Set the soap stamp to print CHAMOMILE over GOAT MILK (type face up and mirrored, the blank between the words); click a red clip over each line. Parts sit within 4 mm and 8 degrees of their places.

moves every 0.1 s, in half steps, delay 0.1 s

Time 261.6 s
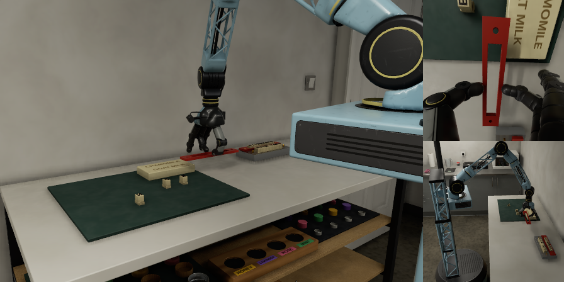C512 R504577564500600500442500582034t500469658i530600674m500526660r470600674e526417497

R589502587500498500500e551520558
R589502587e552522556
R589502587e552524556
R590502586503498499500e551526553
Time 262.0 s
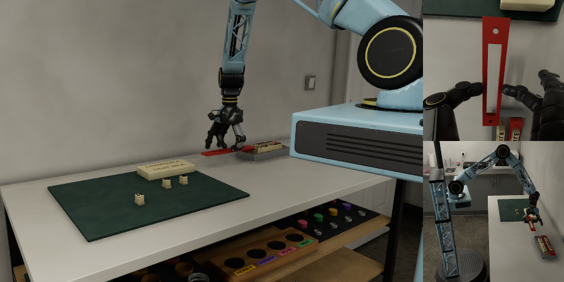C512 R522577582500600500441500581034t500469658i530600674m500526660r470600674e536422510

R590502586e552528551
R590502586500498500500e554534553
R589502587e554538553
R589502587e556540549
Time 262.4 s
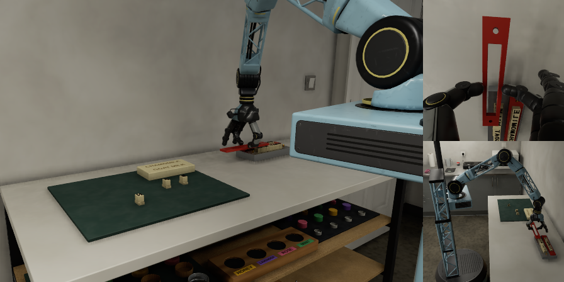C512 R541578601500600499440501580034t500469658i530600674m500526660r470600674e548429521

R588502585503498499500e556540546
R582502578e552542544
R574500573502498501500e547542538
R558502557e538536530
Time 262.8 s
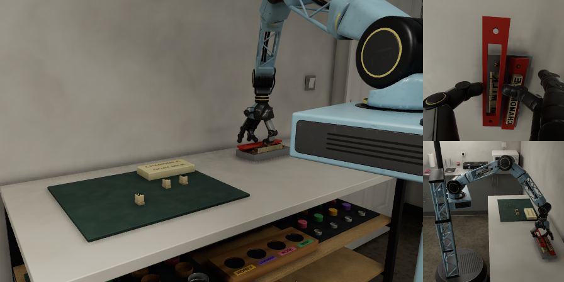C512 R558578618500600500439501579034t500469658i530600674m500526660r470600674e558438530

R542500542
R523498523
R511500509
R502508501
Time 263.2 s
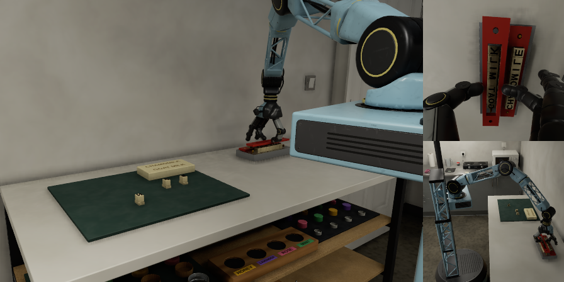C512 R566578626500600500439500579034t500469658i530600674m500526660r470600674e563442533

R500514500
R500510500
hold
hold
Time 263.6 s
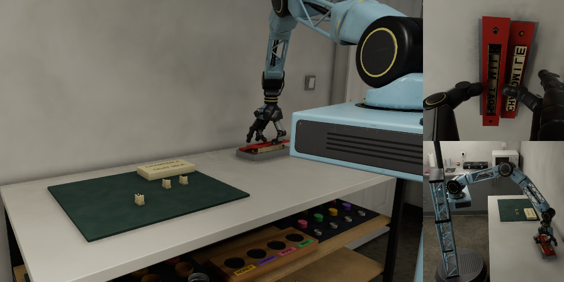C512 R566581626500600500439500579034t500469658i530600674m500526660r470600674e563443534

hold
hold
R501500498502500501500
R499502497503500502500
R499504497
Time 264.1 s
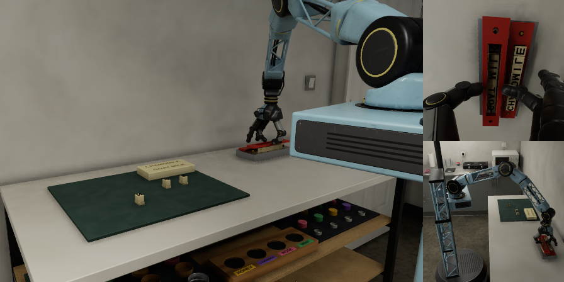C512 R566581626499600501439499579034t500469658i530600674m500526660r470600674e563442533

R501508498
R500510500
R500512500
R498510499
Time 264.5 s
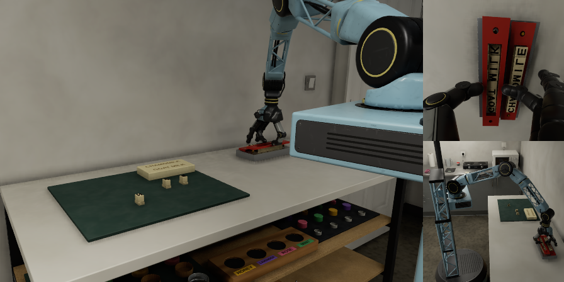C512 R566582626499600502439498579034t500469658i530600674m500526660r470600674e563443534

R499510497
R501506498
hold
hold
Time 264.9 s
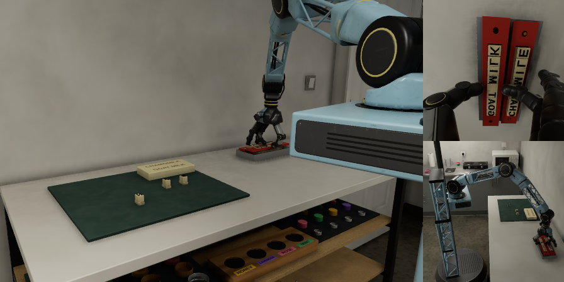C512 R566584626499600502439498579034t500469658i530600674m500526660r470600674e563444534

hold
Rt500502499m500498499
Rt500501500m500499500
Rt500499500m500501500
hold
Rt500498500m500502500
Rt500498500m500502500
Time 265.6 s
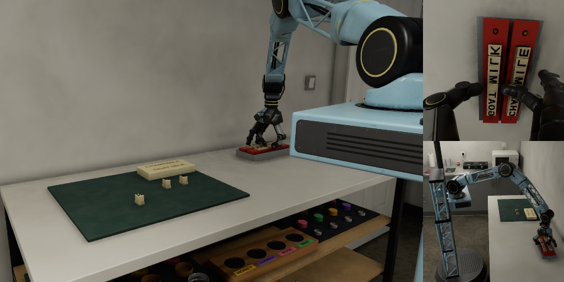C512 R566584626499600502439498579036t500468658i530600674m500527660r470600674e563444534

Rt500495500i500502499m500506500r500502499
Rt500494501i500513492m500510500r500513493
Rt500496500i500516490m500510500r500516490
Ri500518488m500509500r500514490
R499498502t500500499i500512491r500506495
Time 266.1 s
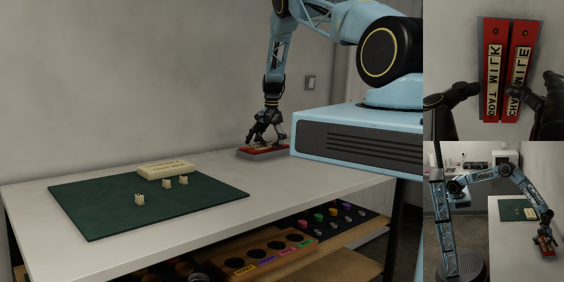C512 R566584626499600502439498579048t500463658i530613666m500534659r470614666e563444534

R499490502i500507494r500506495
R499480502i500503497r500506495
R500468500i500503497m500499501
R494466506i500503497m500497500r500506495
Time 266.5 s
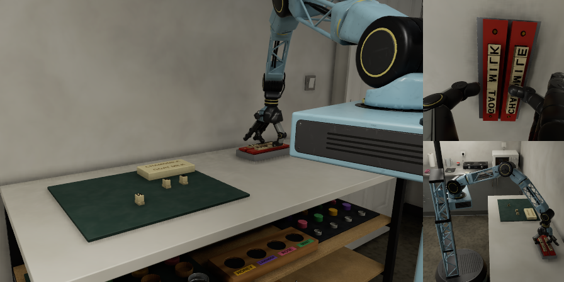C512 R566581626499600502439498579052t500463658i530620661m500539660r470615665e563441533

R485472519498500499500m500496500
R480484527497500498500i500503497
R483494522497500498500i500507494r500505496
R490498512i500507494r500505496
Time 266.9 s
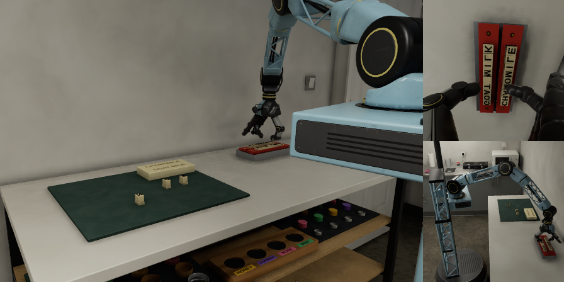C512 R563576630500600500439500579049t500463658i530618663m500535660r470617663e562444534

Ri500505496r500505496
Ri500503497r500505496
R500502500
R500500500
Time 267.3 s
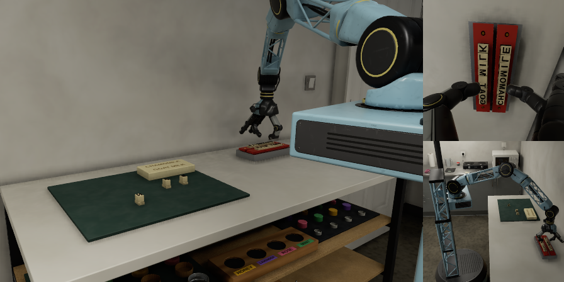C512 R562576631500600500439500579049t500463658i530624658m500535660r470623659e562445534

hold
hold
R499496502508500506500t500496506m500503506
R498494503516500513500t500493511m500507511
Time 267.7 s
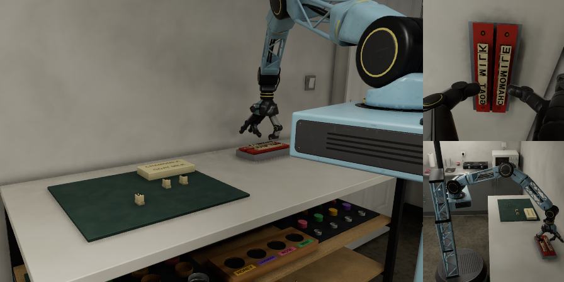C512 R562576631499600502439498579051t500462659i530625657m500536662r470625657e562443534

R499492502514500512500t500490515m500509515
R500498500t500489513m500507511
R496508502t500490508m500509507
R499516502
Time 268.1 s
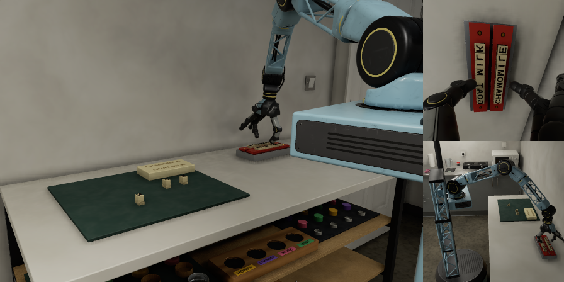C512 R561576632494599508439490579076t500449676i530625657m500548677r470625657e565440533

R503518499
R501522498
R498526499
R500528500
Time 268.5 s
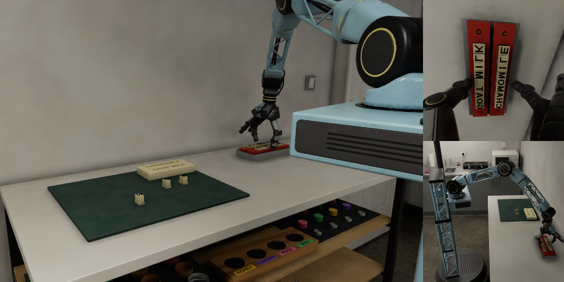C512 R561580632494600508439490579082t500446676i530625657m500551678r470625657e565442534

R500526500
R499532502
R499530502
hold
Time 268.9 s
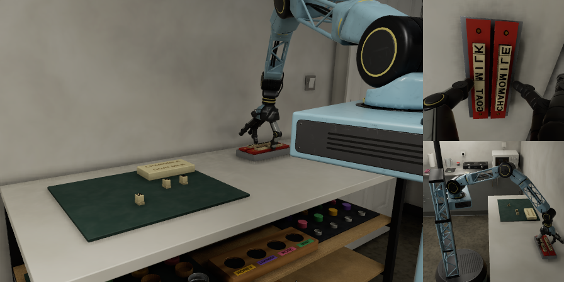C512 R562581632495600506439493579082t500446675i530625657m500551678r470625657e564445535

R499514502
R499500502
R499488502
R500478500503500502500
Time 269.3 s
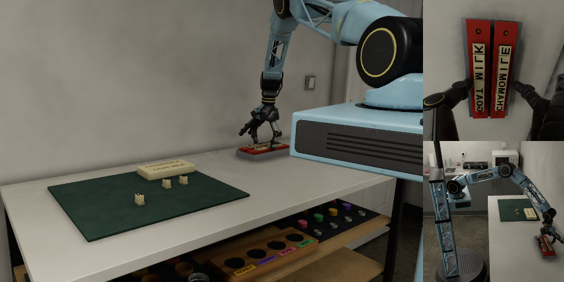C512 R561580632495600506439492579083t500445676i530625657m500551678r470625657e565443534

R501478498487500491500t500501501e491514503
R502486494469500477500t500501500e485558519
R502506497474500478500e493562522
R503518499
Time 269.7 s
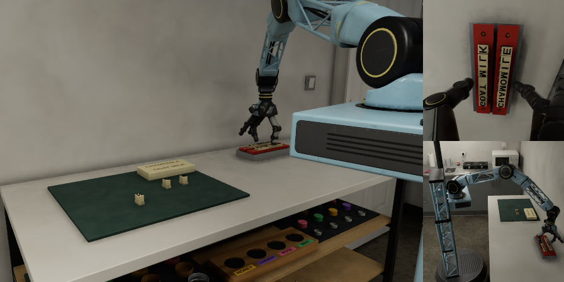C512 R562578631506600493439509579082t500446676i530625656m500551678r470625657e563450536

R504522498
R501524498
R498528499
R499528497
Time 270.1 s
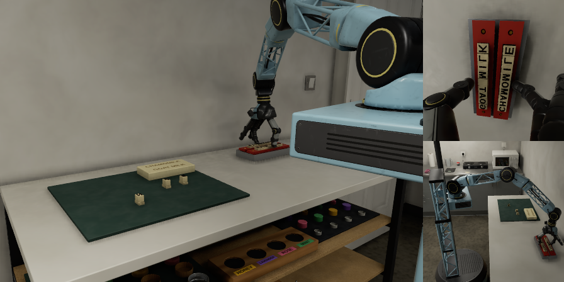C512 R562581631506600493439509579080t500447676i530625656m500550677r470625657e563453537

R501526496
hold
R503508495
R503494495m500500502
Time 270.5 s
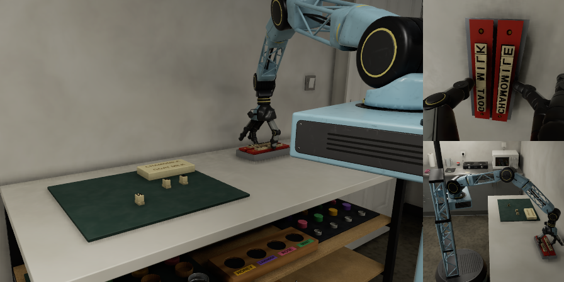C512 R562582631505600494439508579082t500447676i530625656m500552677r470625657e564453537

R502482497
R501472498497500498500
R500472500506500506500m500497501
R499476502514500512500m500498500
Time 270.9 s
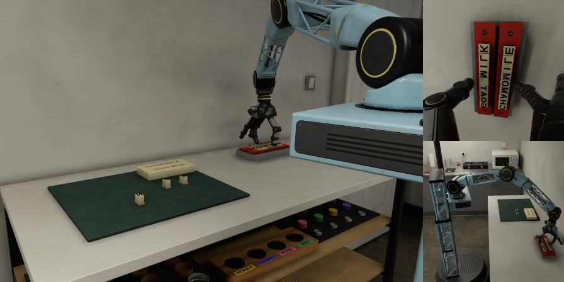C512 R562578631504600494439507579082t500447676i530625656m500552679r470625657e564449536

R500486500513500509500m500499499
Rm500500499
hold
hold
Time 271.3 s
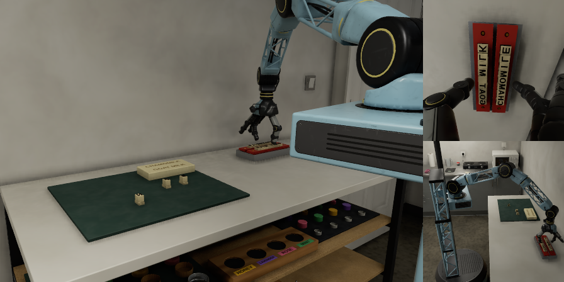C512 R562576631501600500439500579081t500447676i530625656m500551678r470625657e566444535

hold
hold
R500500500
hold
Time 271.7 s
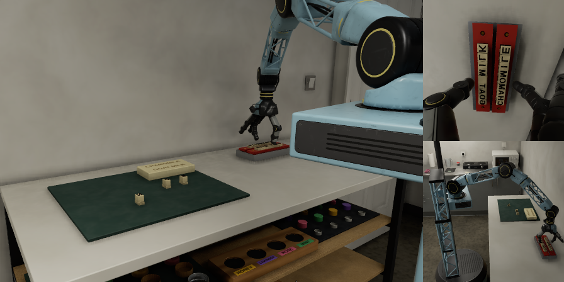C512 R562576631501600500439500579082t500447676i530625656m500551678r470625657e566444535

hold
R501496498492500494500
R501494498483500489500
R500502500485500490500
R501512498
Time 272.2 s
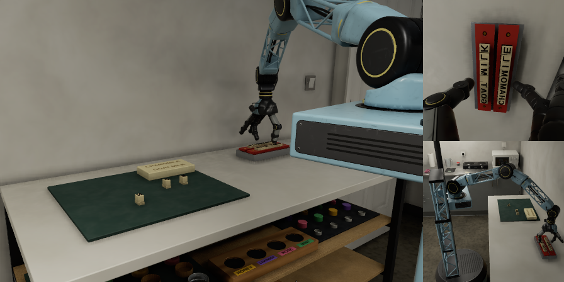C512 R562575631505600493439509579082t500447676i530625656m500552678r470625657e564449536

R501518498
R498522499
R498528499
R500532500
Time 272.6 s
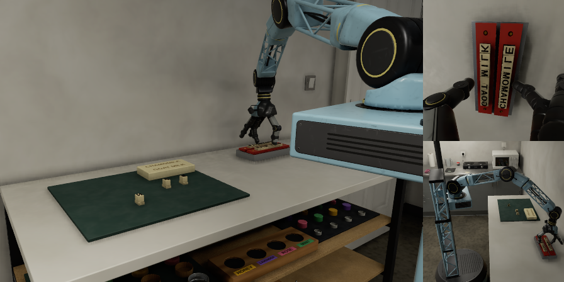C512 R562580631506599491439511579082t500447676i530625656m500552678r470625657e564453537

R501530498
R502532497
R503528495
R503524495m500500502
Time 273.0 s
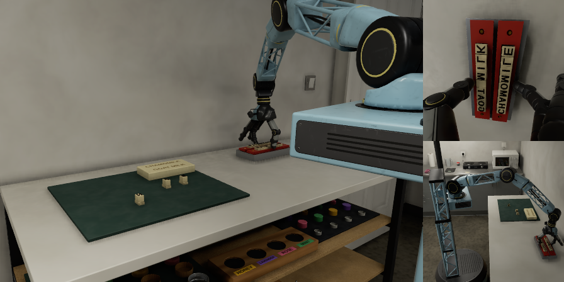C512 R562583631505600494439508579081t500447676i530625656m500551676r470625657e564453538

R503510495m500500503
R503494495t500499500
R503480495m500500503
R502470497498500496500
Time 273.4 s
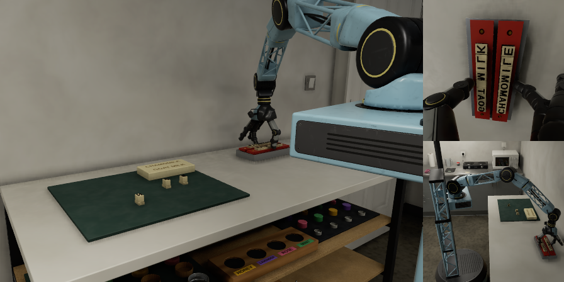C512 R562582631505600493439509579084t500447676i530625656m500554678r470625657e564452537

R500470500507500504500m500497501
R499476502514500512500m500498500
R502486501512500510500m500499499
hold
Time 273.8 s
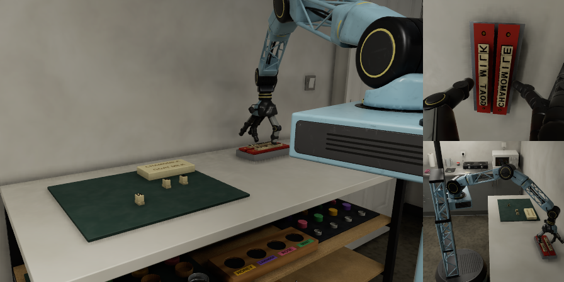C512 R562576631501600499439502579082t500446676i530625656m500551679r470625657e567444535

hold
hold
hold
hold
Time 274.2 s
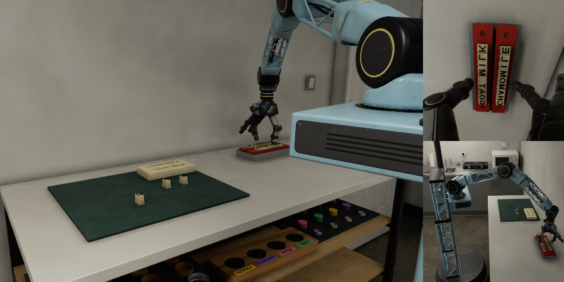C512 R562576631500600500439500579082t500446676i530625656m500551679r470625657e567444535

hold
R501496498491500492500
R502494497483500486500
R498504499486500488500
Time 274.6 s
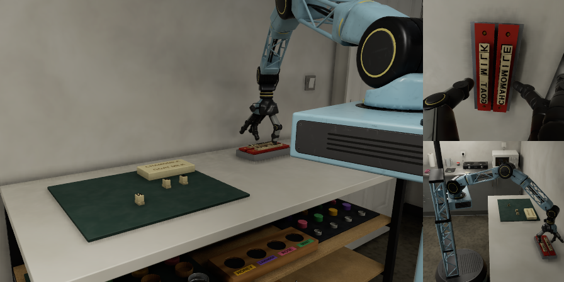C512 R562575631504600494439507579082t500446676i530625656m500551679r470625657e565447536

R500516500
R501520498
R500522500
R498530499
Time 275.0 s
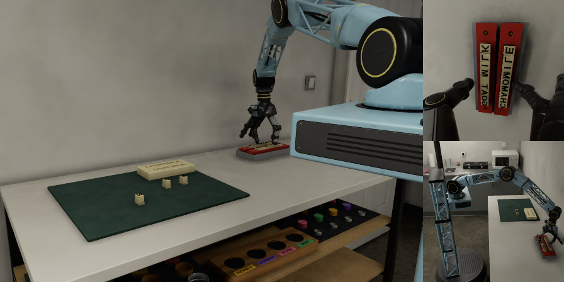C512 R562579631507599492439511579082t500446676i530625656m500551679r470625657e564452537

R501536498
R501536498
R502540497m500501501
R503534495
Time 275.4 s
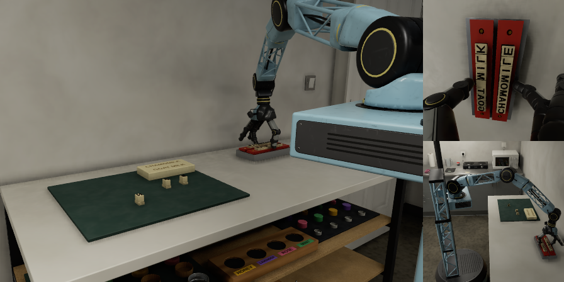C512 R562583632505600494439508579081t500446676i530625656m500550676r470625657e564454538

R504530493
R504512493m500502503
R504494493m500502504
R503480495
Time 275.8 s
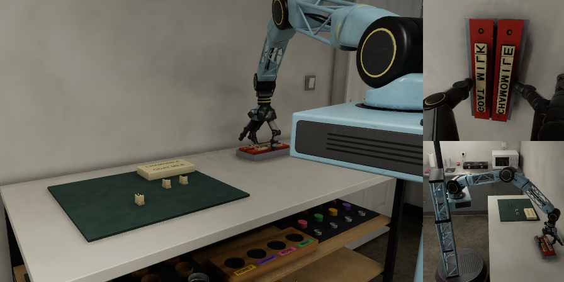C512 R562582631505600494439508579084t500446676i530625656m500553678r470625657e565452537

R502470497497500498500
R500468500507500504500
R499476502514500512500m500498499
R500486500512500510500
